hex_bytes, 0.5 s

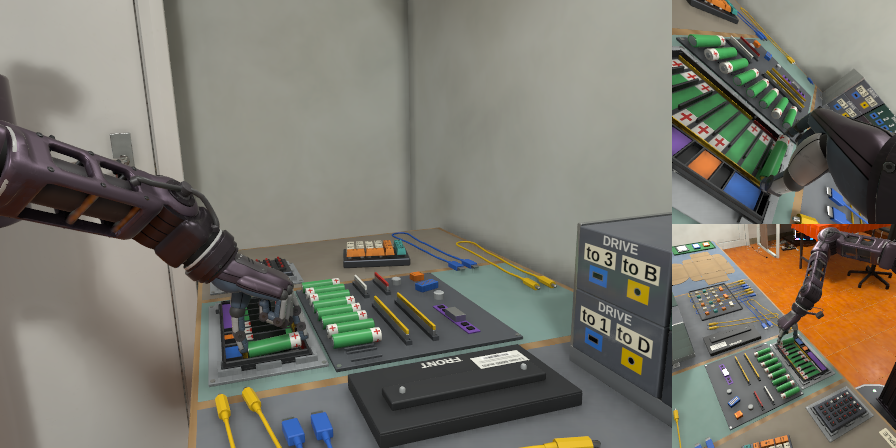R -91 262 551, 7 100 1, 97 -7 25, 41, tips 13 4 105, 13 78 107, 5 38 53, -8 35 47, -18 35 43. Base. Camera 290, -1 22 98, 100 5 0

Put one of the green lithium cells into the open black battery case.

7FD7DF83D8E28047FFAF8800800800800800800800800800800800800800800800800800800
